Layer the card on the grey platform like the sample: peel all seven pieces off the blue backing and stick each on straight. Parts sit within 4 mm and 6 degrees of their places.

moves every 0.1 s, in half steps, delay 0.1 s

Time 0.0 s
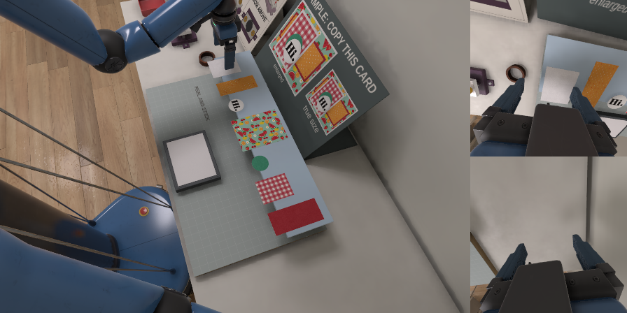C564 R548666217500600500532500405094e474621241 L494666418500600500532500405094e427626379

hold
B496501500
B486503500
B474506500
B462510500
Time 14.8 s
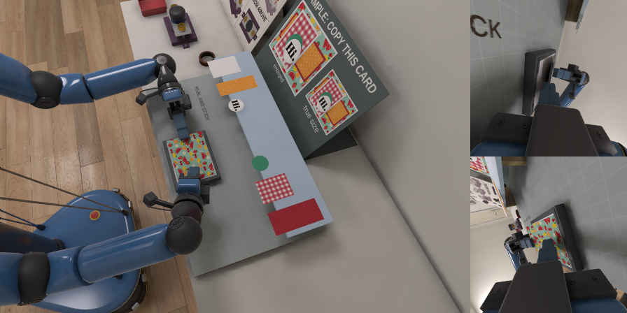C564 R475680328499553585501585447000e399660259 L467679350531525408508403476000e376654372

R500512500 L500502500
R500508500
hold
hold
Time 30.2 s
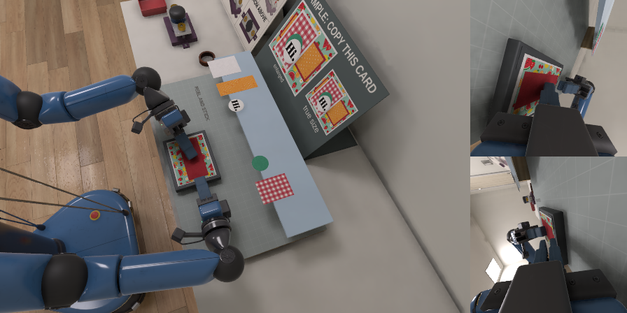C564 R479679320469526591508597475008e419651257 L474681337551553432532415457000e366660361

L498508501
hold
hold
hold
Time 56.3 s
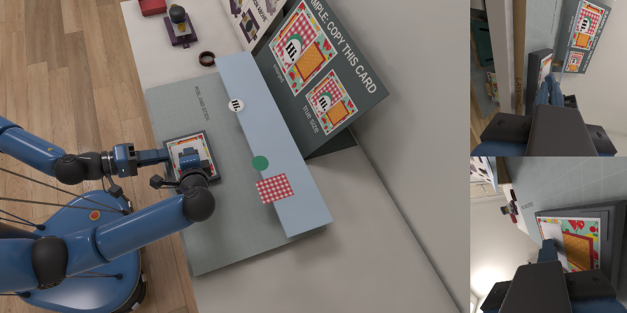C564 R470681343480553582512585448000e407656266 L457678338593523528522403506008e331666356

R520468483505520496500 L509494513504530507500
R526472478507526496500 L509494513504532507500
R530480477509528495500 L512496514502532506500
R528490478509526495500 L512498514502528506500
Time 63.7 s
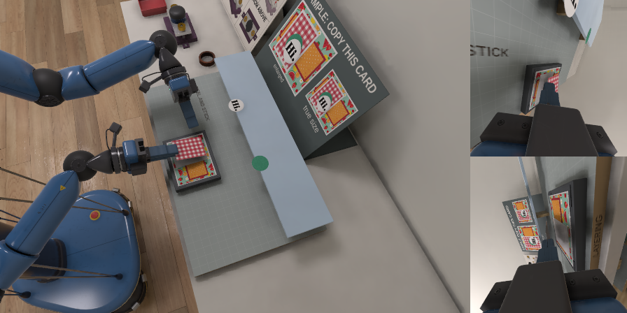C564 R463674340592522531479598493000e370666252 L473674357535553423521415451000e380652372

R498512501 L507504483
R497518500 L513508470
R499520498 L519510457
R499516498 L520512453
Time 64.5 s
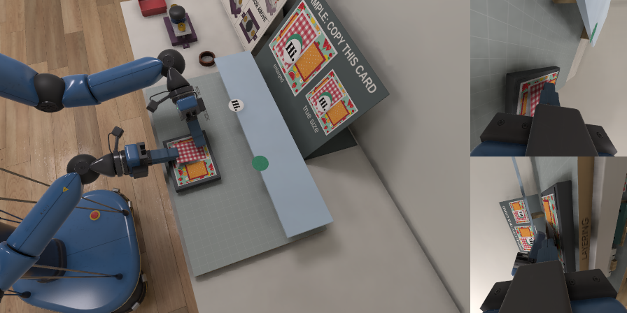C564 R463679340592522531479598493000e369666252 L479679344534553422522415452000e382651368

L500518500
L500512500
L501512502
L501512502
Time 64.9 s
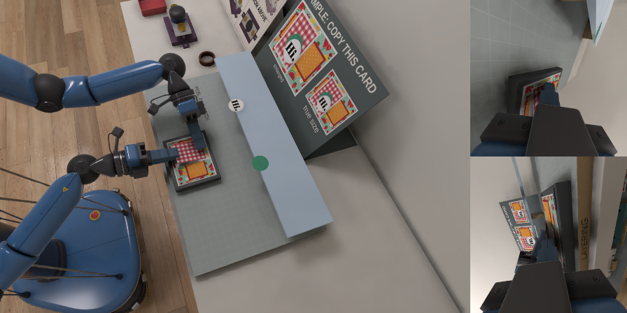C564 R463679340592522531479598493000e370666252 L479681344534552422521415452000e382651368

hold
hold
R503500500
hold
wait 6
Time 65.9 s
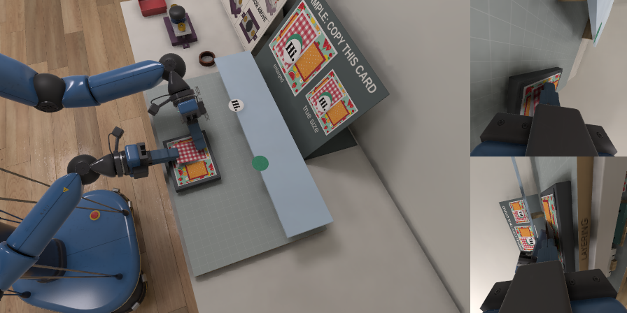C564 R463679340592522531479598493000e370666252 L479681344534552422521415453000e383651368

R501502502500500500510
R501502502500500500509
hold
hold
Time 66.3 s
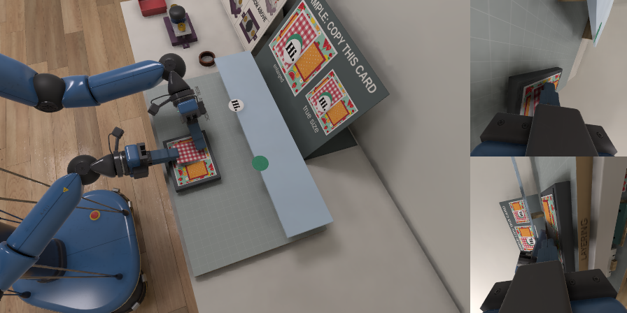C564 R463680340592522531480598493000e370666252 L479681344534552422521415452000e383651368

R500502500
R496502498
R489500496
R478500493
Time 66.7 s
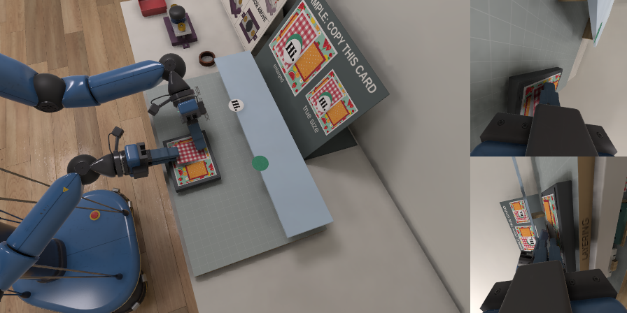C564 R463679340593521531480598493008e369666252 L479681344534552422521415452000e383651368

R472500490
R477500491 L500504500
R485500495 L497496500
R493498498 L493490498
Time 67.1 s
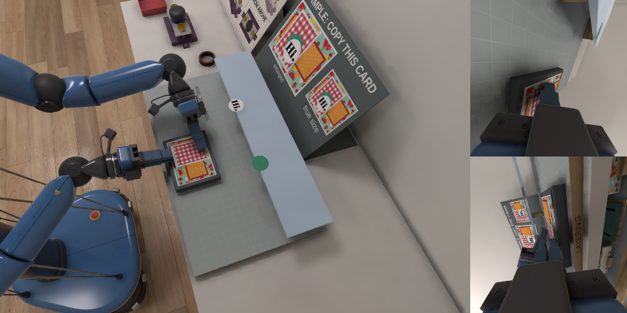C564 R458679338592522532480598493008e368666248 L479681344534552422521415452000e382651368

L485486495
L468490488
L457498484
L465508488
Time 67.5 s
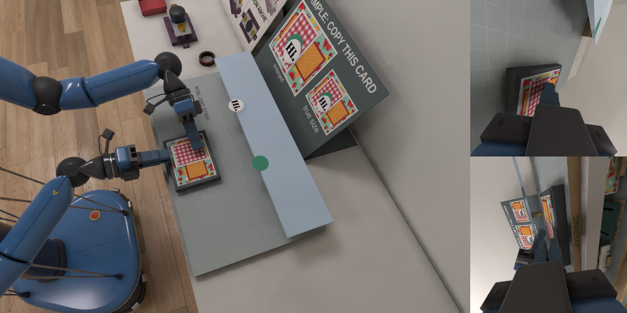C564 R457679338592522531479598493008e367666248 L475679343534553422522415452000e379654366

L482514494
L493514498
L499510498
L499510498
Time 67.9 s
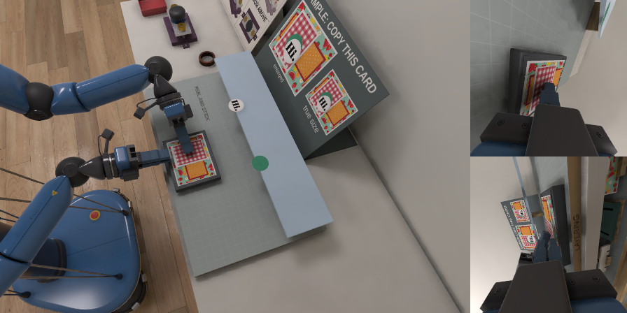C564 R457679338592522531479598493008e367666248 L470681341535553422521415452000e374656365

hold
hold
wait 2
R503496500 L500506500
R509488498 L500500500
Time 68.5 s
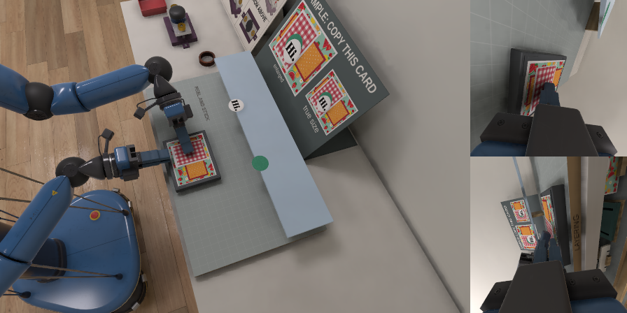C564 R457679338592522531479598493008e367666248 L470681341535552422521415452000e374656365

R524480495500500497500 L500490506501502502500
R543476492502500496514 L499480514
R563478485502500496500 L500470534500504500500
R578482480502500496500 L501470547500508500500
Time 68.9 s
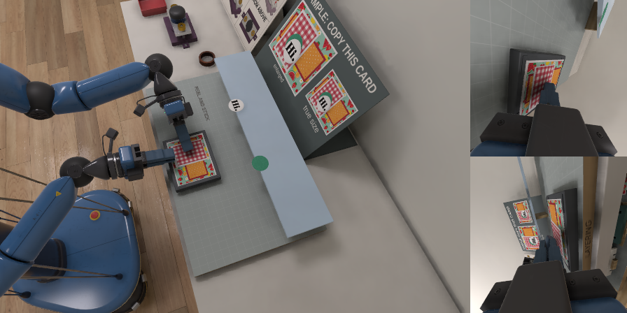C564 R463675337593520532481598493008e368666249 L470679343534553422521415452000e374656366

R588488479502500496500 L500478543
R595492478500500494500 L501486531500504500500
R597492477502500493500 L500494516
R595492475503500495500
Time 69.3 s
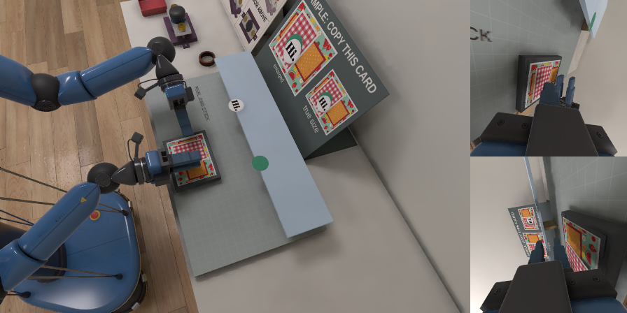C564 R482672332593516532485599494022e372666255 L470674352530553421519415451000e378653370

R594492477503500495500
R588492479500500494500
R566496485500500497500
R542498490500500497500
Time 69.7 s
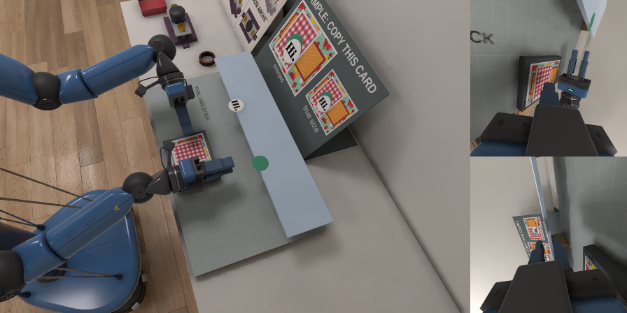C564 R503670327594512532489599496022e383664261 L470674352530553421519415451000e379653370

R519498494
hold
hold
L500498500
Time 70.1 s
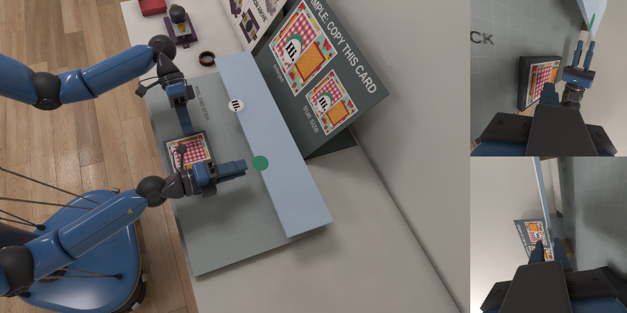C564 R508670325594510532490599496022e386663263 L470674352530553421519415451000e379653370

R501500502
R507500502
R514500504
R522502507
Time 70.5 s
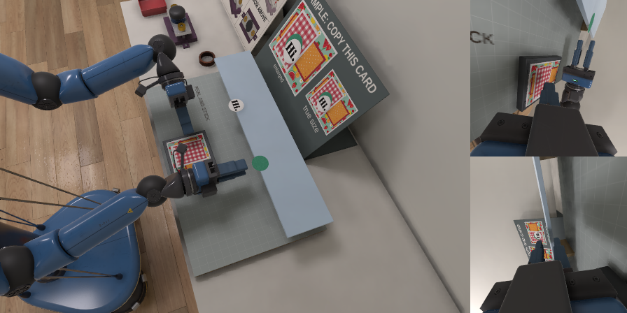C564 R509670326594510532490599496022e387663263 L471674352530553421519415451000e379653371

R528500510
R523500509
R517500507501500502500
hold
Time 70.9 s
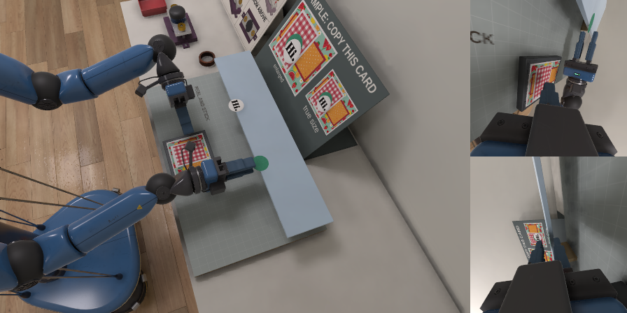C564 R514670327594510532490599496022e391662266 L471674352530553421519415451000e379653371

hold
R499500498
R500500500500500500478
hold
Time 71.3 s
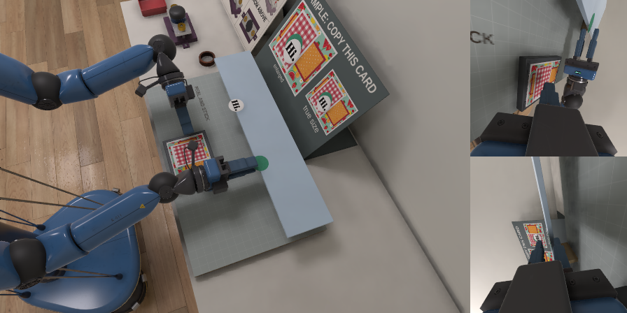C564 R515670328594511532490599497022e392662266 L470674352530553421519415451000e379653371

hold
hold
hold
hold
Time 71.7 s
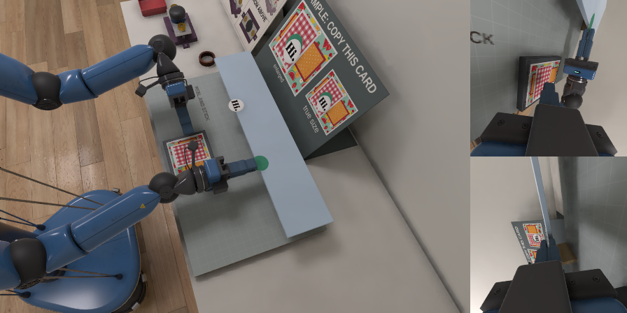C564 R515671328594511532489599496000e392662266 L471674352530553421519415451000e379653371

hold
hold
hold
R502494499498502504500
R499488498496502511500
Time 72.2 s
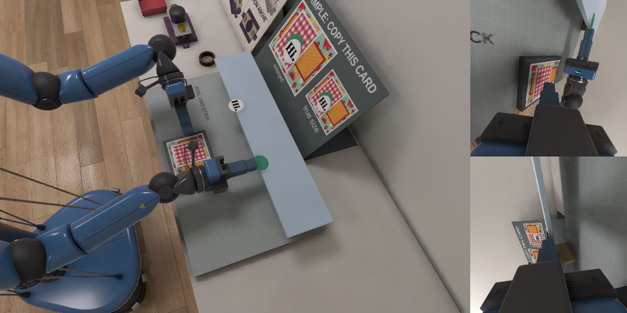C564 R515670328594511532490599497000e392662266 L471674352530553421519415451000e379653371

R487478503495500515500
R473472508494498518500
R447476515495498515500
R421486519495500510500
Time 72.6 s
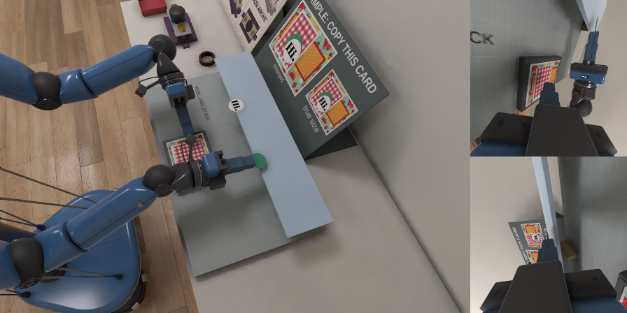C564 R513666328592522531479598493000e392662266 L471674352530553421519415451000e379653371

R406496520497500508500
R401502523497500508500
R402516522497502508500
R405528522498502507500
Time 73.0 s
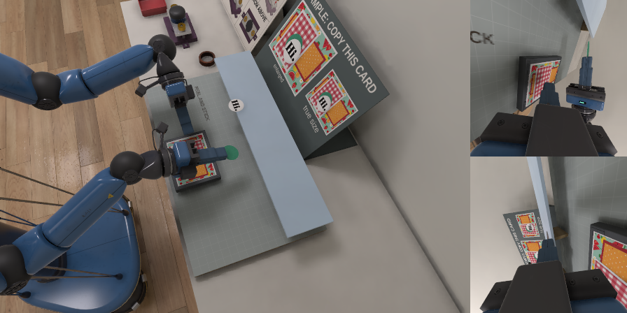C564 R493665333590530531472595490000e382664263 L470674352530553420519415451000e379653371

R408536522498500507500
R412540521498500507500
R432532514498500507500
R455520510
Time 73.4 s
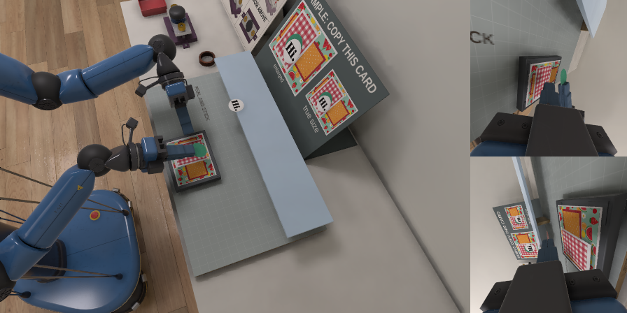C564 R472672338589536530466593488000e374665257 L471674352530553420519415451000e379653371

R478510506
hold
hold
hold
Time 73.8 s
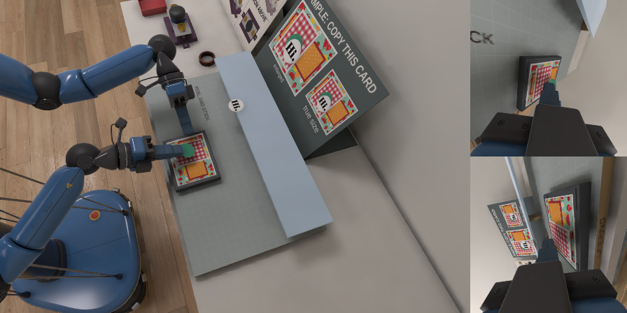C564 R466675340588537530465593488000e372666256 L471674352530553421519415451000e379653371

R500504500 L502504490
R500510500 L507508478
R500518500 L514512464
R500522500 L517516456
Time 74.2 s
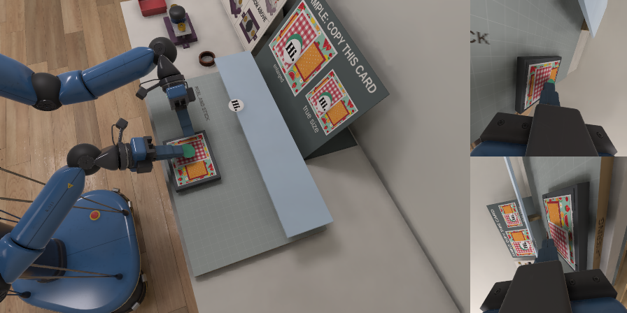C564 R466676340588537530465593488000e372666256 L471675350530553420519415451000e379653370

R498516501 L516518460502500499500
R499508498 L510520475
R499504498 L504520489
L500518497
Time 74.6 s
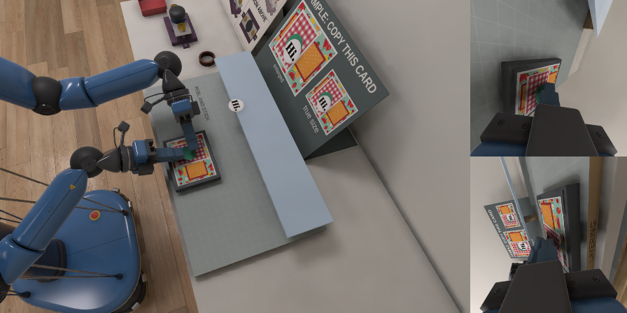C564 R466679340588537530465593488000e372666255 L475679342530553421519415450000e380653367

L500516500
L500516500501500502500
hold
L500514500
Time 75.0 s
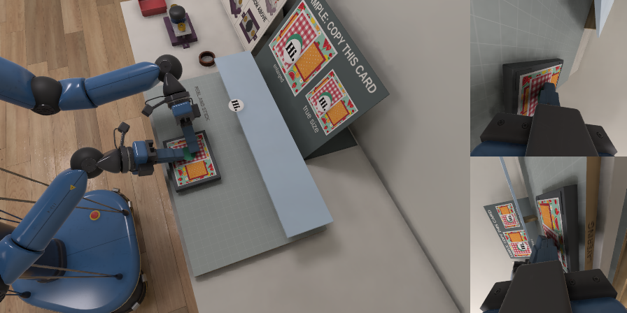C564 R466680339588537530465593488000e372666255 L474680341530552420518415451000e380653367

hold
hold
R501500502
hold
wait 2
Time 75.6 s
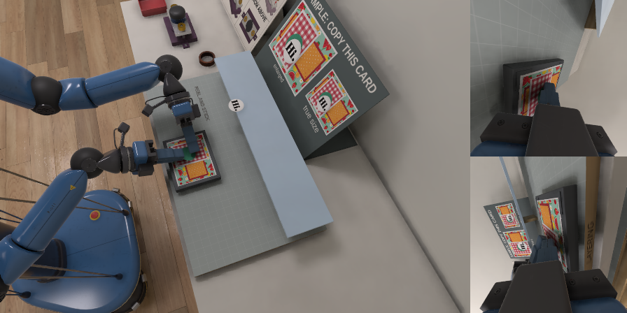C564 R466680339588537530465593488000e372666255 L474680341530552420518415451000e380653367

R503502500
hold
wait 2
R501500502500500500510
R501500502500500500509
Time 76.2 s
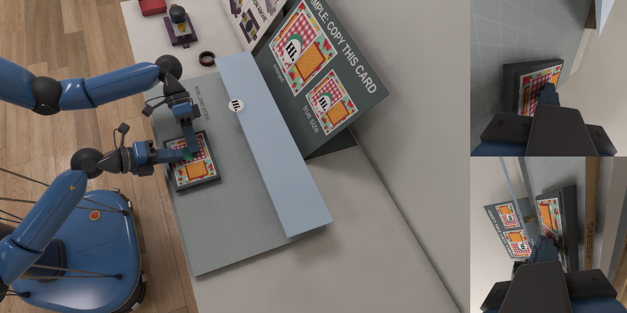C564 R466680339588537530465593488000e372666255 L474680341530552420518415451000e380653367

hold
hold
hold
R500506500
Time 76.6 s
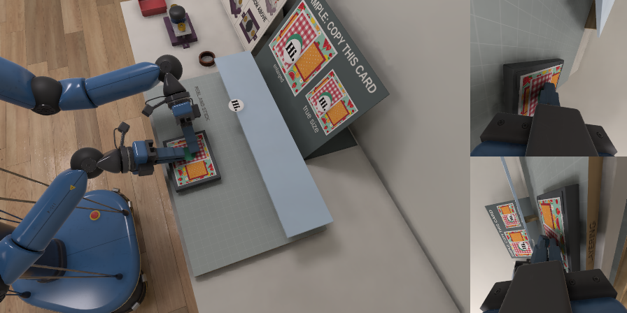C564 R466679340588536530466593488007e372666255 L474681341530552420518415451000e380653367

hold
R496504498
R489502496498500504500
R479500494
R474500491
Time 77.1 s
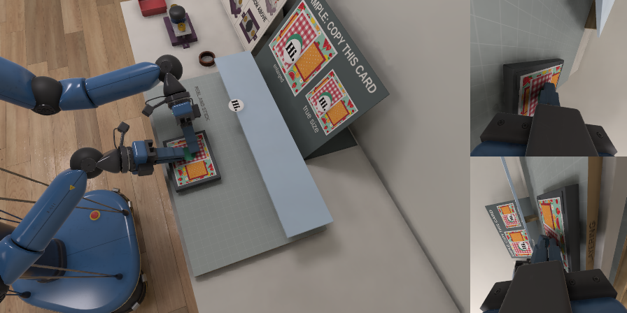C564 R466679339588537530465593488008e371666255 L475681341530552420518415451000e380653367

R475500493 L500508500
R485500495 L499500498
R495500497 L497492497
L492488497
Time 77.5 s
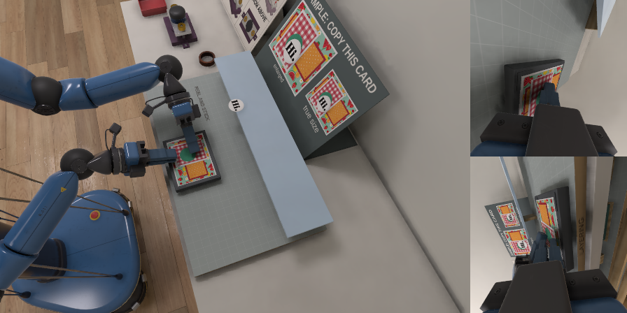C564 R461679338588538530464593488008e370666252 L475681341530553421519415451000e380653366

L481490493
R497500500 L474498491
L478508493
L489514496
